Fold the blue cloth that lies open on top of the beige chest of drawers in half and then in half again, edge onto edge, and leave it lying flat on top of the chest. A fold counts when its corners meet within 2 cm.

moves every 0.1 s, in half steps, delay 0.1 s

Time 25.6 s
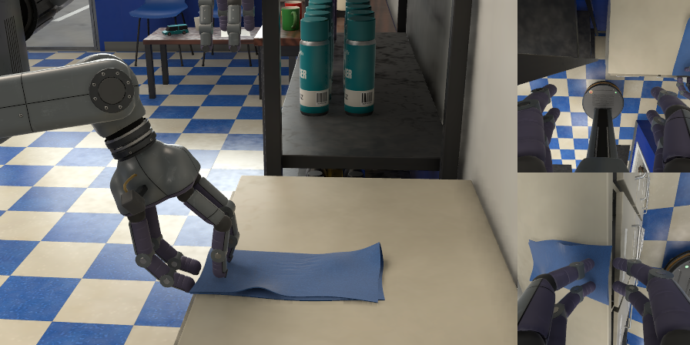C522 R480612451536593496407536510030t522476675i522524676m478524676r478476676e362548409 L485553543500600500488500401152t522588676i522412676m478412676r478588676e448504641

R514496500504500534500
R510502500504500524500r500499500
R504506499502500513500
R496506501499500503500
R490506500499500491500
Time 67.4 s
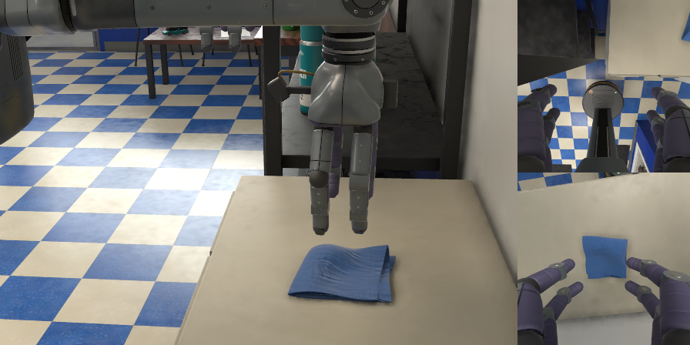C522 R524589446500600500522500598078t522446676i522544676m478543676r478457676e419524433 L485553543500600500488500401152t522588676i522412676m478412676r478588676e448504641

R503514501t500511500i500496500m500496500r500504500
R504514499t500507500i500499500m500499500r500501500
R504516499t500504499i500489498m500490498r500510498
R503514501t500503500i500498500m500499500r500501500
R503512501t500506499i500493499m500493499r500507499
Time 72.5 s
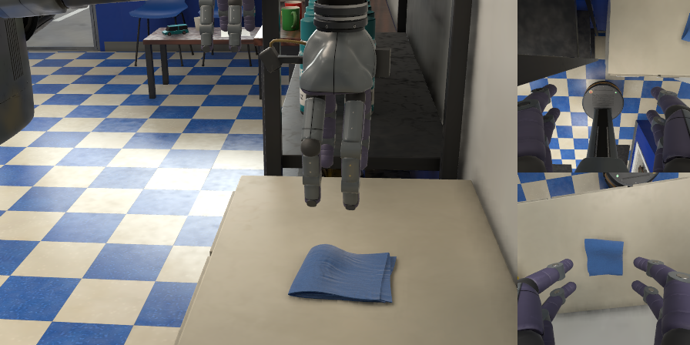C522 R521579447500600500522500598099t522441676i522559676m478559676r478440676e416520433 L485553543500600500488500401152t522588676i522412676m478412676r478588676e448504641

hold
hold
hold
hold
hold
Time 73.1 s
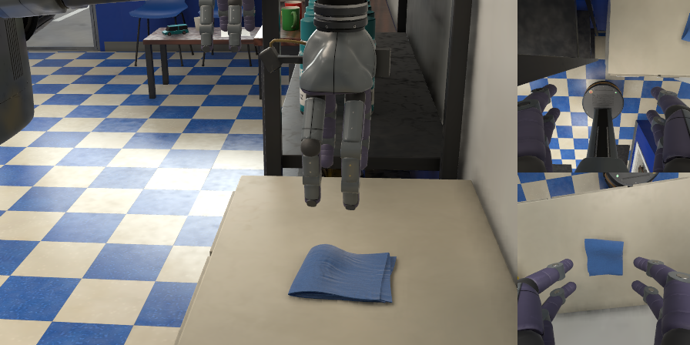C522 R521579447500600500522500598099t522441676i522559676m478559676r478440676e416520433 L485553543500600500488500401152t522588676i522412676m478412676r478588676e448504641

done
